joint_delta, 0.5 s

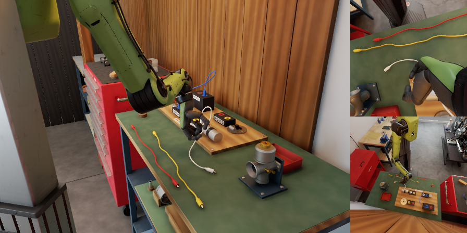R joints 2 24 86 -101 -85, 327 -436 91, -24 -85 -47, -5 49 -87, 10, tips 17 29 106, 18 65 108, 6 43 74, -10 40 66. Torso joints 921. Base. Camera -544 -542 518, 90 22 -38, 23 -97 -3

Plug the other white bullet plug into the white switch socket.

R468494506463306500t500500500m500500500r500500500 B500500500
